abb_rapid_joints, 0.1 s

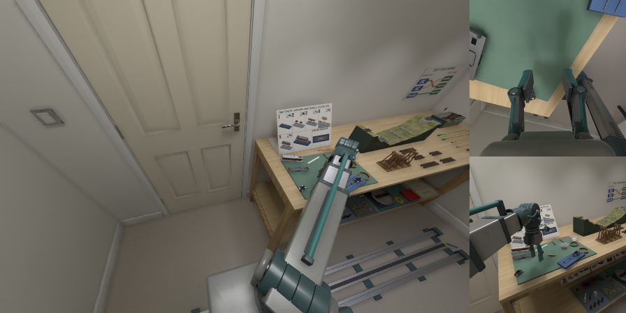R joints 51 96 78 43 0 -95 -165, 419 -447 84, 1 0 -100, -91 -42 -1, 45. Torso joints 603. Base. Camera 34 150 756, 69 -18 -70, -25 -97 0
MoveAbsJ [50.6,95.8,77.7,43.0,0.3,-95.2,-165.4], vmax, fine, tool0;
g_MoveTo 45.1;
Set_torso [602.6];
Set_base [0.0,0.0,0.0];

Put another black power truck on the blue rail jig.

MoveAbsJ [44.4,96.1,52.0,18.0,0.0,-95.9,-163.3], vmax, fine, tool0;
